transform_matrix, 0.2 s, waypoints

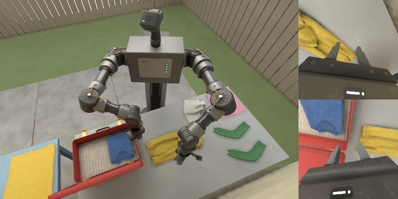R 517 -101 172, 21 0 -98, -69 71 -15, 50. L 618 188 171, 9 0 -100, 81 -58 7, 50. Base. Camera 849 35 1146, -57 -7 -82, -7 100 -3
right matrix: -0.693 -0.690 0.209 0.517 -0.706 0.708 0.002 -0.101 -0.149 -0.146 -0.978 0.172; gripper: 0.050
left matrix: 0.576 0.812 0.089 0.618 0.816 -0.579 -0.001 0.188 0.051 0.073 -0.996 0.171; gripper: 0.050
base: 0.000 0.000 0.000

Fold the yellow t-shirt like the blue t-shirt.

right matrix: -0.711 -0.671 0.210 0.510 -0.683 0.730 0.023 -0.093 -0.169 -0.127 -0.977 0.170
left matrix: 0.625 0.775 0.093 0.618 0.778 -0.629 0.013 0.173 0.068 0.065 -0.996 0.166
